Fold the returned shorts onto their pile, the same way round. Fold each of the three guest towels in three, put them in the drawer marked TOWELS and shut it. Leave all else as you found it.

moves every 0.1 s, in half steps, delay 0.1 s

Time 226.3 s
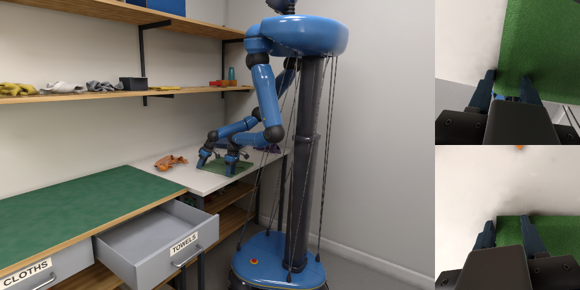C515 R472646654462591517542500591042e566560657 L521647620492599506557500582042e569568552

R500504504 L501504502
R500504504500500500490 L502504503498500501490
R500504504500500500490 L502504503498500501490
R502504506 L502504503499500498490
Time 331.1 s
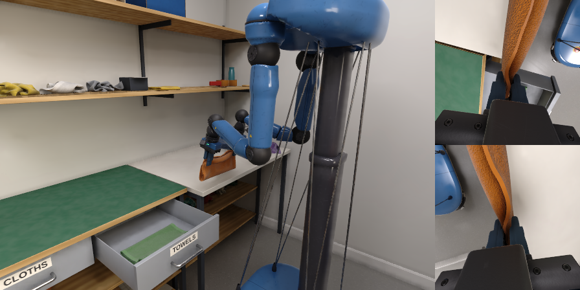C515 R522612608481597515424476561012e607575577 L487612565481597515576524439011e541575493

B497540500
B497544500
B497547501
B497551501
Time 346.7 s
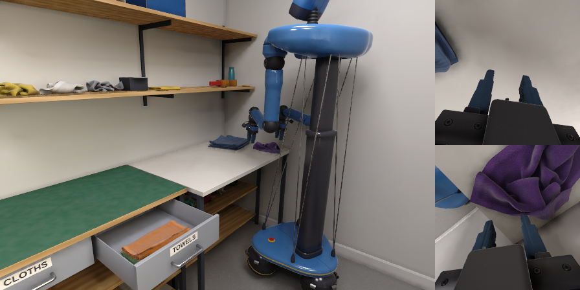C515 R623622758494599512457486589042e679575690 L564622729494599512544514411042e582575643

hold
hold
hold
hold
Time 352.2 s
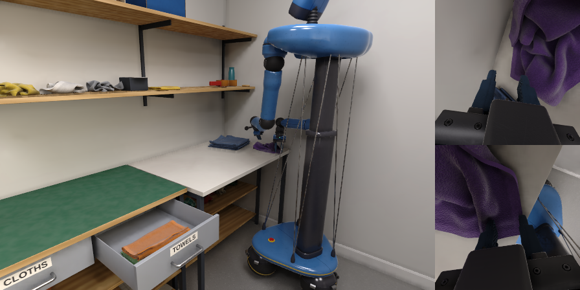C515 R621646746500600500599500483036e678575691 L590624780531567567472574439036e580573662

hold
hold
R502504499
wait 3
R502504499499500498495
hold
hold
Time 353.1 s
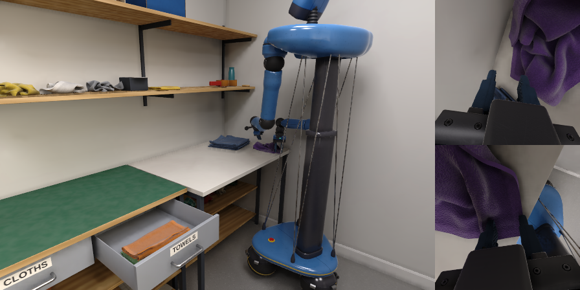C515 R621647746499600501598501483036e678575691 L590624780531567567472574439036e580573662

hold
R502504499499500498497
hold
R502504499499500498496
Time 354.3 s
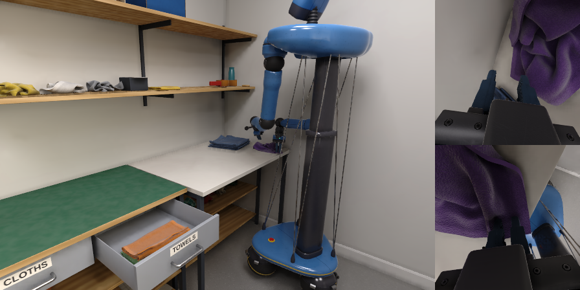C515 R620647746499600500598501483014e678575691 L590624780531567567472574439036e580573662

R502504499499500498493
R503504498499500498495
R502506499
hold
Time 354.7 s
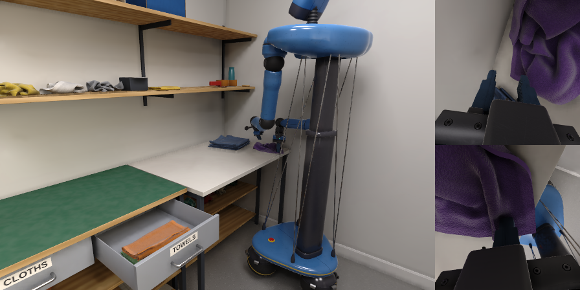C515 R620647746499600500598501483000e678575691 L590624780531567567472574439036e580573662

hold
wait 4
R499504498
R493504500
R488504500
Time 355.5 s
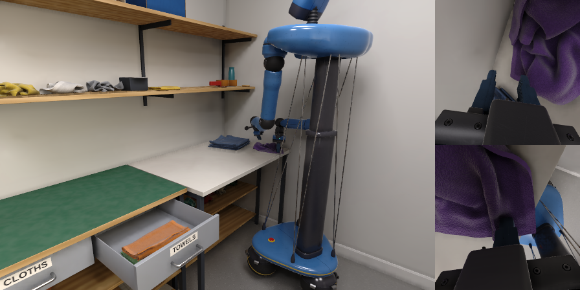C515 R620647746499600500598501483000e677575691 L590624780531567567472574439036e580573662

R485502503
R485502503
R485504503
R485502503
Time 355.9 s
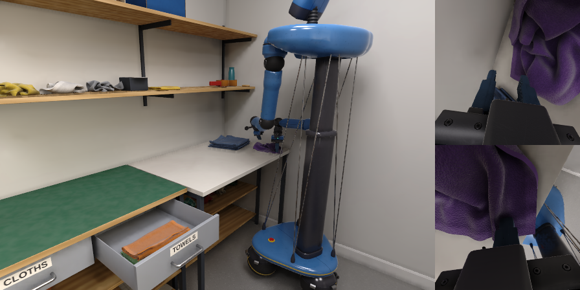C515 R617647746500600500599500483000e676575693 L590624780531567567472574439036e580573662

R485502503
R488504500
R493502500
hold
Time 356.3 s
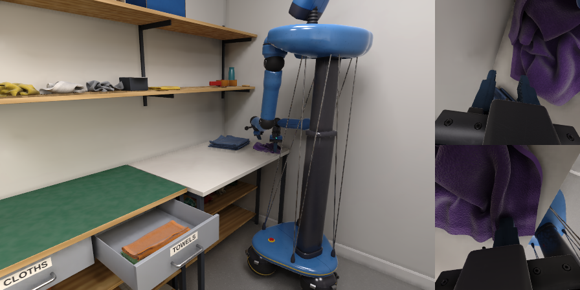C515 R614647747500600500599500483000e673575695 L590624780531567567472574439036e580573662

hold
hold
R501498502506500498534
R502490503513500499500
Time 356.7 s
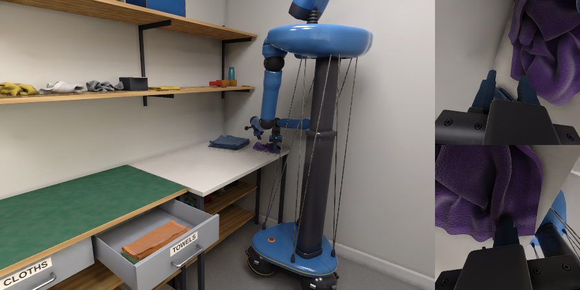C515 R614646747500600501599500483000e673575695 L590624780531567567472574439036e580573662

R500488504515500497500
R500488504515500497500
R506492498519500497500
R513496494521500496500
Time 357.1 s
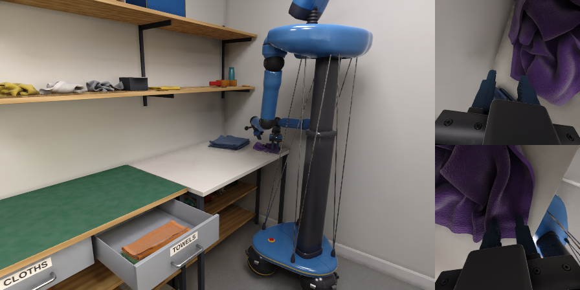C515 R615644747502599515599500483034e677575692 L590624780531567567472574439036e580573662

R515498493521500496500
R515498493524500496500
R513498494524500496500 L500500500
R513498494521500496500
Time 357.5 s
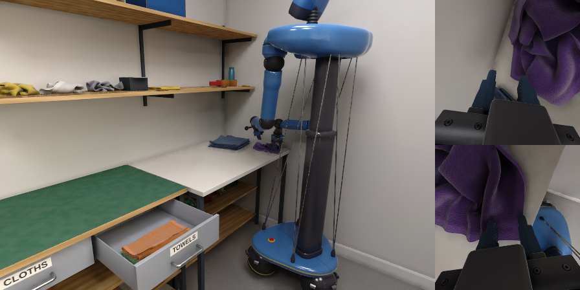C515 R618644746505595530599500483034e682575689 L590624780531567567472574439036e580573662

R509498496512500497500
hold
hold
hold
hold
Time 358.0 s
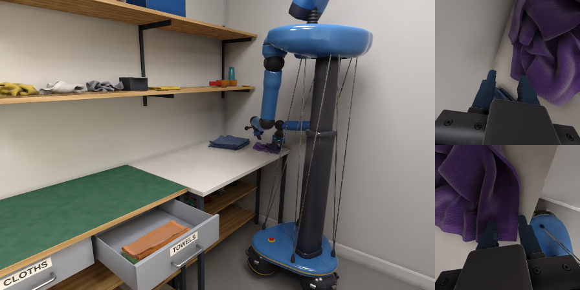C515 R619643746506593537599500483034e685574687 L590624780531567567472574439036e580573662

hold
R499502498
hold
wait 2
R497502495502512503497
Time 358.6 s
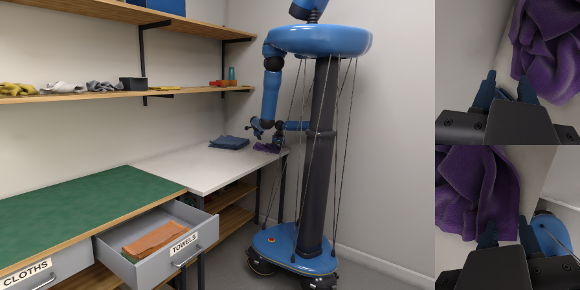C515 R619644745507593537599500483034e685574687 L590624780531567567472574439036e580573662

R495504492502522506497
R492504491502524506500
R492504491502522506500
R494506494502514503500
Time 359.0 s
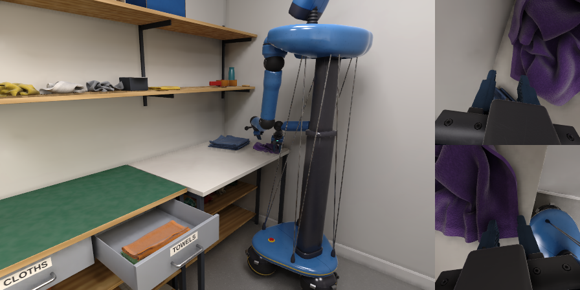C515 R617644744508593537595504468031e684575688 L590624780531567567472574439036e580573662

R499510498
hold
hold
hold
hold
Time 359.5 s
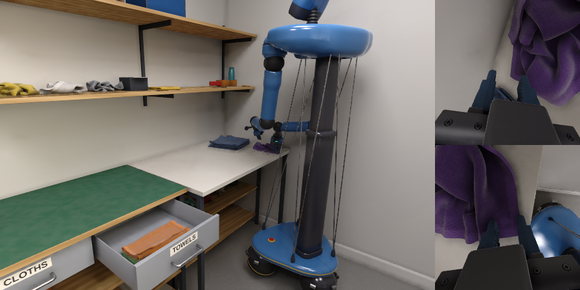C515 R617646743509592537593505464031e683575689 L590624780531567567472574439036e580573662

R500502500
hold
R501502502
hold
hold
R500504500500500500497
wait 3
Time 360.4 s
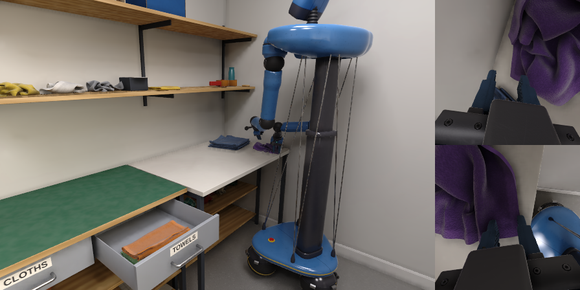C515 R617646743509592537593505465031e683575689 L590624780531567567472574439036e580573662

R499504503
hold
R500502500500500500496
hold
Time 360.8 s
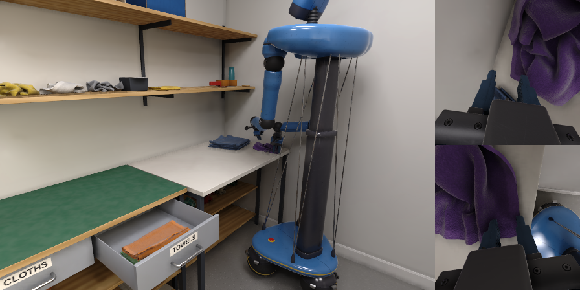C515 R617646744509592537593505465028e682575689 L590624780531567567472574439036e580573662

R501504502
hold
R500504500500500500497
R498504501
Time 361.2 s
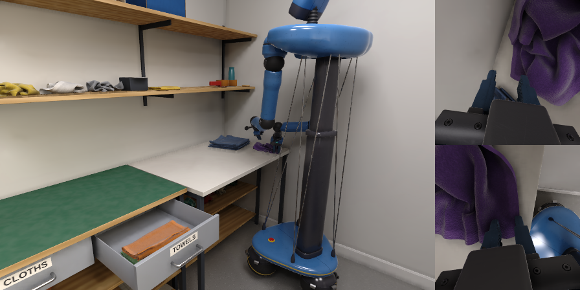C515 R617646744509592537593505465021e682575689 L590624780531567567472574439036e580573662

R498504501498500501496
hold
R499504503500500500496
hold
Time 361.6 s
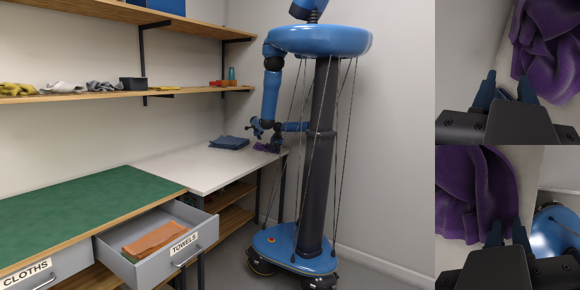C515 R617646744509593537593505465014e682575689 L590624780531567567472574439036e580573662

R498504501500500500493
R498504501500500500493
R498504501
hold
hold
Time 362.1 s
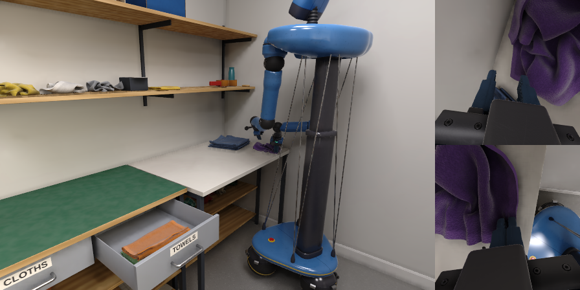C515 R616646744509592537593505465005e682575689 L590624780531567567472574439036e580573662

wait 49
R499494503
R500484504500500504500
R500478504
R499476503500500504500
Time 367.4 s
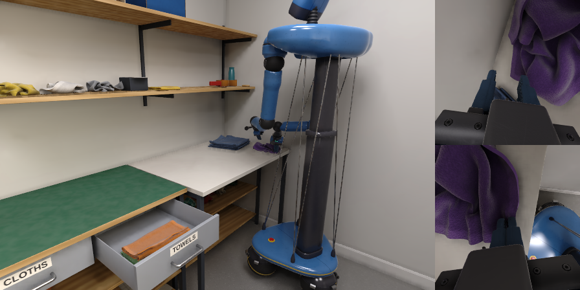C515 R616645744508593537593506465005e683575689 L590624780531567567472574439036e580573662

R498476501500500504500
R499474503502500506500
R499466510501500509500
R501456516503500512500
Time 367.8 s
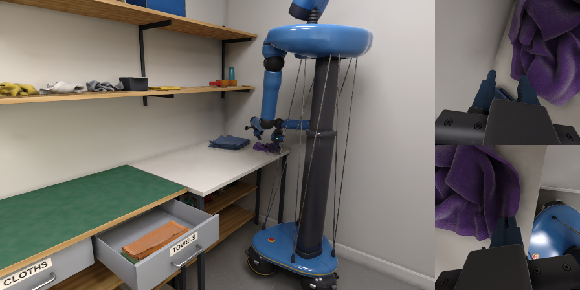C515 R616639745504593538593510465005e685574688 L590624780531567567472574439036e580573662

R503452519504498514500
R501454521503498515500
R500454519503500515500
R500452519503500515500
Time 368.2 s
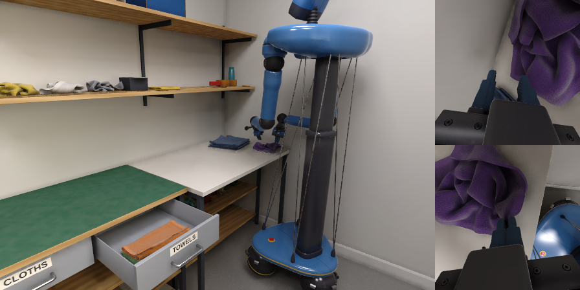C515 R617629749494592539592520466005e688574685 L590624780531567567472574439036e580573662

R500452519503498512500
R500452519503498512500
R501452521503500515500
R501452523503500515500
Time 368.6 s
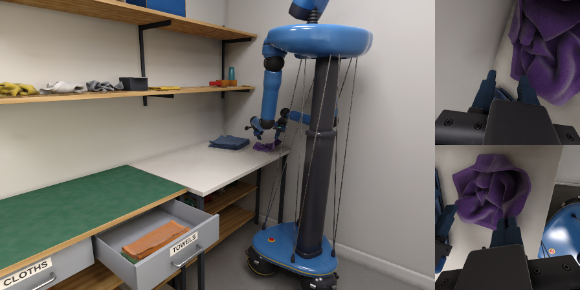C515 R617619753484590541589531467005e690574682 L590624780531567567472574439036e580573662

R501452523503498515500
R501452523503498515500
R499452524504500514500
R499452524504500514500
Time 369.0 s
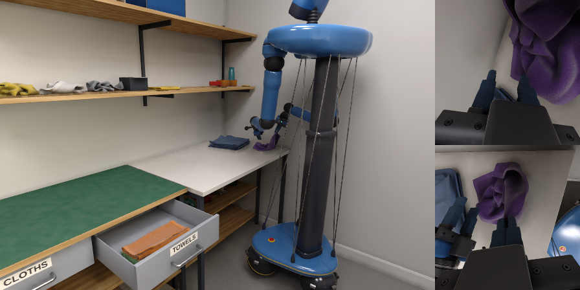C515 R617608758473587542585542468005e690573680 L590624780531567567472574439036e580573662

R501452523503498515500
R500454522501498513500
R500472514
R500490504501500502500
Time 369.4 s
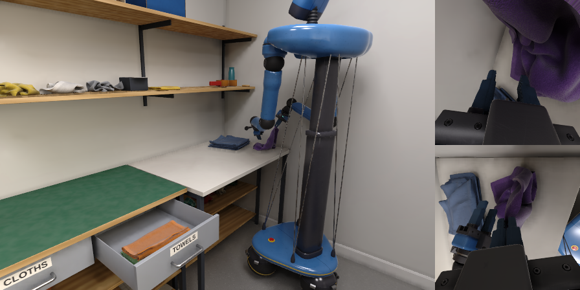C515 R617597764464582543581551470005e687574680 L590624780531567567472574439036e580573662

hold
hold
hold
hold
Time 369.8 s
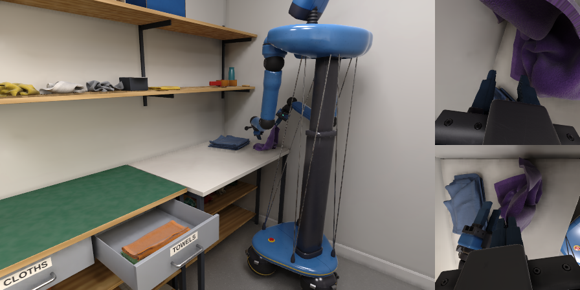C515 R617596764463582544580552470005e687574680 L590624780531567567472574439036e580573662

hold
hold
hold
hold
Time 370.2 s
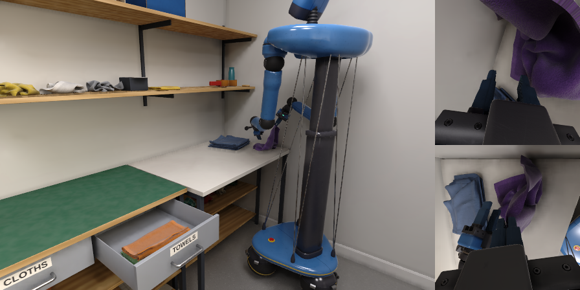C515 R617596764463582544580552470005e687574680 L590624780531567567472574439036e580573662

hold
hold
hold
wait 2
R491486497507490496500 L482482488492496491514
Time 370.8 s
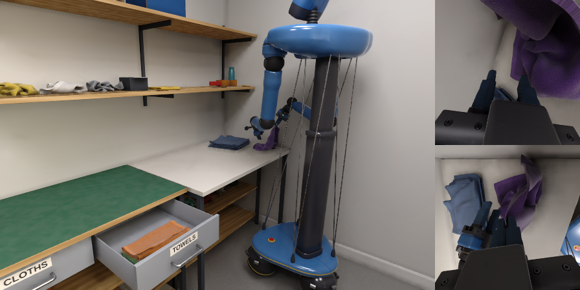C515 R617596764463582544580552470005e687574680 L590624780531567567472574439036e580573662

R482472495515480490500 L466464477485492481500
R480466494518476488500 L461458473483492478500
R480466494519474485500 L461460473480492477500
R481466493519474485500 L461460473480490477500
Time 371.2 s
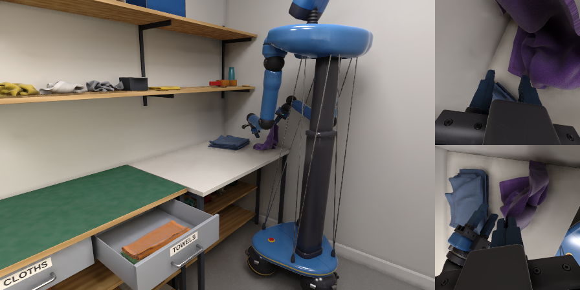C515 R614591763463580547586549485005e687574682 L584617776536569563483571432047e578573661

R481466493517476486500 L462462475481490479500
R483472496517478486500 L468470480485492484500
R487478499517478486500 L475478483489494486500
R488478500516478487500 L479484485490496488500
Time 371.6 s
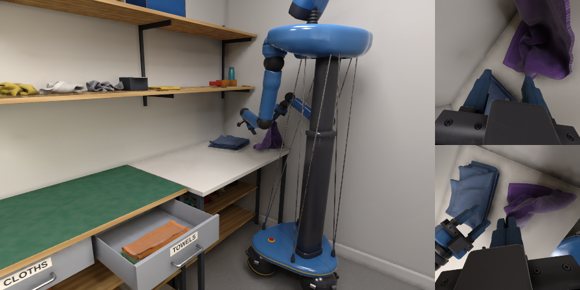C515 R610584762463578551592539508005e685574684 L576610770542571556499562422050e575573661

R491478501516478487500 L479484485490496488500
R490480499517478486500 L477484484490494488500
R488480500517480486500 L476484485490494488500
R488480500517480486500 L479484485490496488500
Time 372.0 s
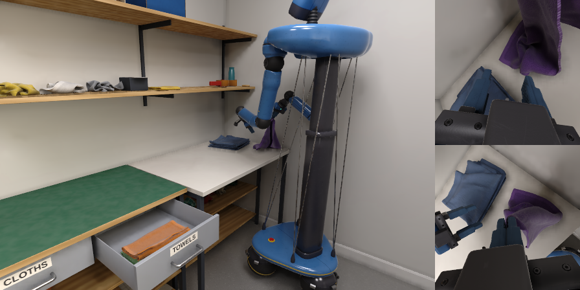C515 R607580762461575554592527528005e684574686 L571606767547571552508555417050e573572663

R490480499516478485500 L479484485490496488500
R490480499517478486500 L477484484489494486500
R488480500516480487500 L477484484489494486500
R489480502516480485500 L480486487491496489500
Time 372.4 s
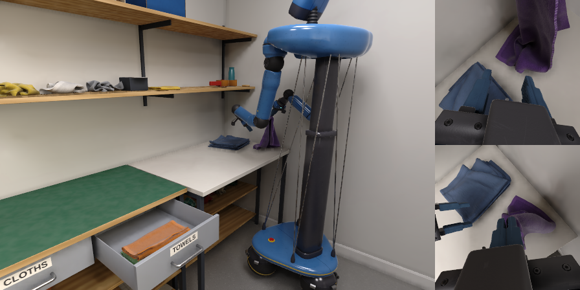C515 R605575762460572557588512546005e683575687 L565602763552570548517547413050e571572664

R491478504518480484500 L480488487491496489500
R492480505518482484500 L481490486491496489500
R492480505520482482500 L481492486491496489500
R492480505520480482500 L482492488491496489500
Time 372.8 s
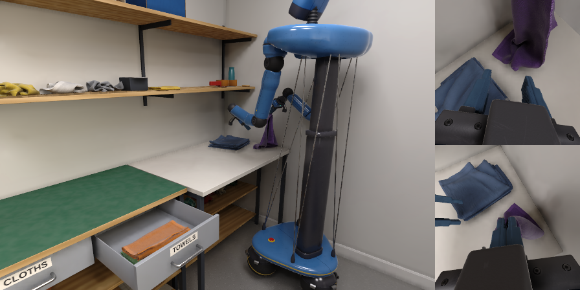C515 R603571763460569561581495559004e681575689 L561600760557569545524539411050e568571666

R490478507518480484500 L481490489491494489500
R490478507518480484500 L480490487491494489500
R491480504520480482500 L481490486491496489500
R491480504520482482500 L481490486491496489500
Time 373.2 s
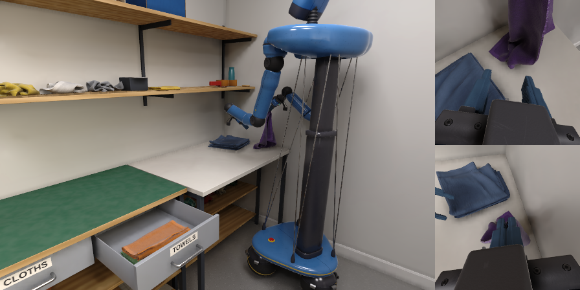C515 R601566764459565564569475568004e679575690 L557598757561567543530530410050e565570667

R492478505518482484500 L481490486492496491500
R493478507520482482500 L483492489495496492500
R494480509519484481500 L487494492495498492500
R493480512519484481500 L488496493493498493500
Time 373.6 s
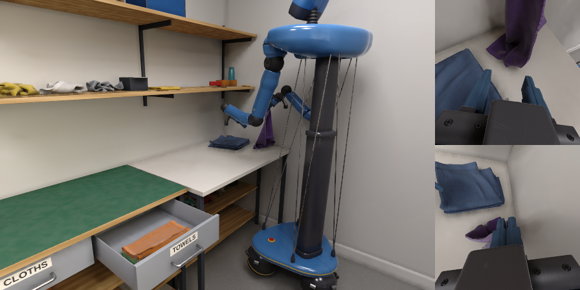C515 R599562766459561568554456572004e677575692 L553596755564565541535522409050e563569668

R493480512520484482500 L488496493494498494500
R495480510520486482500 L490496492496496493500
R495478510520486480500 L489494490496496493500
R494478509520484480500 L489496490494498494500
